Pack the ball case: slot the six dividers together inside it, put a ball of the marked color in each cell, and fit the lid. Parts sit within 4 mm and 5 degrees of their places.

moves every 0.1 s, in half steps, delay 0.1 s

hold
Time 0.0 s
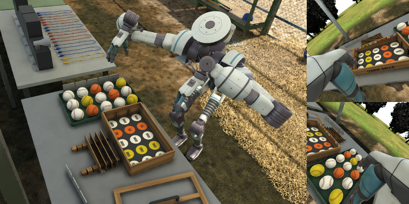C541 R468734623500600501435500424119t521486652i530630654m506630655e471746735 L564738522500600501566500576119t522514652i530370654m506370654e682721496

hold
Li501500500m501500500
Li503500500m502500500
Lm503500500
Li503499500
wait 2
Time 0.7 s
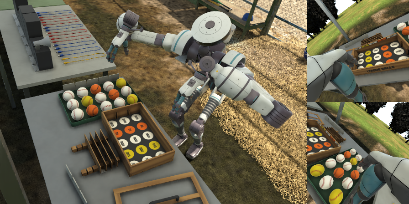C541 R468734623500600501435500424119t521486652i530630654m506630655e471746735 L564738522500600501566500576119t522514652i534370653m509370654e682721496

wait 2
B499498500
B497491500
B493483500
B490476500
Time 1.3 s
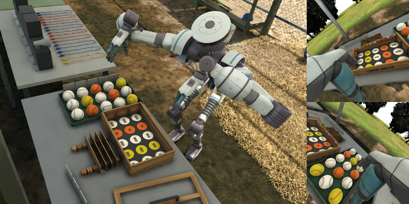C541 R466734625500600501435501424119t521486652i530630654m506630655e469746738 L563739525499600501566499576119t522514652i534370654m509370654e680721499

B489471500
B488470500
B489472500
B491476500
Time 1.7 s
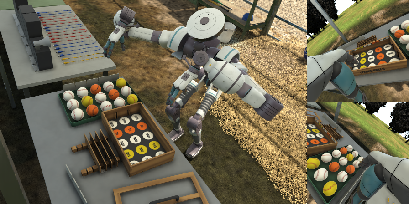C541 R459734639500600500435500424119t521486652i530630654m506630655e463746750 L556738538500600501566500576119t522514652i534370654m509370654e674721511

B493483500
B496491500
hold
hold
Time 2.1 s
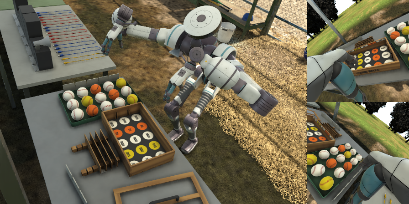C541 R457734644500600500435500424119t521486652i530630654m506630655e460746755 L554738543500600500566500576119t522514652i534370654m509370654e671721516

hold
hold
hold
hold
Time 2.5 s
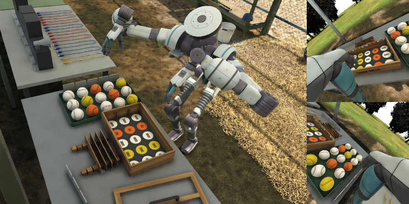C541 R457734643500600501435500424119t521486652i530630654m506630655e460746755 L554738542500600501566500576119t522514652i534370654m509370654e672721516

hold
R501496498 L495502502500502500500i500501500
R500474500e490494479 L470506518500512500500t500497501i500504501m500504500
R499446502e484478469 L441512537499524502500t500493501i500507501m500507500
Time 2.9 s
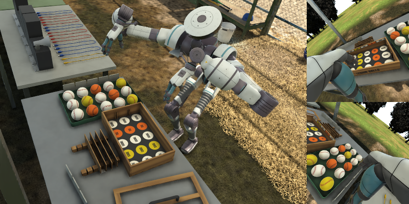C541 R457731643500600501435500424119t521486652i530630654m506630655e460746753 L552739544500600501568500573119t521513652i534372654m509371654e669721515

R497422501e475474449 L422516547501532503500t500490501i500509501m500510500
R495412504 L414518553501536503500t500489500i500510500m500511500
R476440530500504500500 L412518554501538503500t500490500i500510500m500511500
R451476560500506500500 L414518554501538503500t500490500i500510500m500511500e423510496
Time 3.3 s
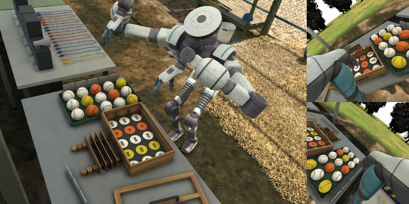C541 R455716645500600501434500425119t521486652i530630654m506630655e456741745 L534742554499600501585500553096t522500653i534384655m509384654e652723513

R439494583500508500500 L414518557501536503500t500489500i500510500m500511500
R437498587497508501500 L414516557500536504500t500489500i500511500m500511500
R444500575499508502500 L421516549500532504500t500488500i500511500m500511500
R449498564499508502500 L429514542501530503500t500489500i500511500m500511500e434512506
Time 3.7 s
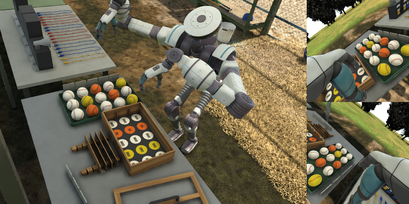C541 R442715663500600501430501429119t521486652i530630654m506630655e468732770 L515746567498600501596502529069t522487653i534398655m509397654e635727513

R449498564499508502500e590410605 L430516540501530503500t500490500i500511500m500511500e435510509
R444496575497508501500 L423516548500532504500t500491500i500511500m500511500e429518511
R441500575497508501500 L414518553500536504500t500491500i500511500m500511500e423522514
R448502566500508500500 L411520555501536503500t500491500i500511500m500511500
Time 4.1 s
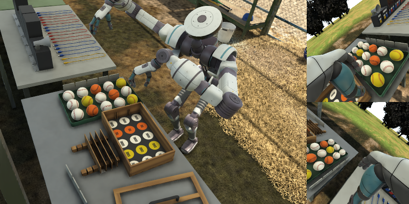C541 R430715677500600500426500432119t521486652i530630654m506630655e485717788 L499749577497600502600503505044t522475653i534411655m509411655e619729516

R464500544500506500500 L412520554501536503500t500491500i500511500m500511500
R484500519 L413518552501536503500t500490500i500508500m500511500
L414516553501536503500t500490500i500506500m500505500e419520530
L414518553500536504500t500499500e416518538
